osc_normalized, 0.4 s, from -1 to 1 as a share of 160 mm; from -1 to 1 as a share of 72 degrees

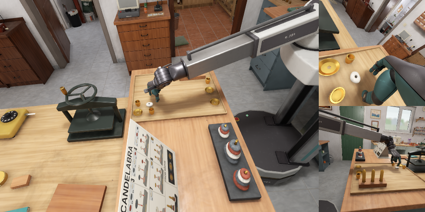R 812 209 862, 0 0 -100, 59 -81 0, 54, tips 15 13 122, 23 82 123, 6 82 123, -9 32 78, -18 32 70. Base. Camera 612 904 1532, 17 -67 -72, -98 -15 -9

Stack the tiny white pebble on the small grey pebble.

[0.126, 0.090, -0.094, -0.002, 0.000, -0.021, 0.03, 0.003, 0.036, 0.001, 0.000, -0.031, 0.000, 0.000, -0.035, -0.003, 0.000, 0.000, 0.000, 0.000, 0.000, 0.000, 0.000, 0.002, 0.000]
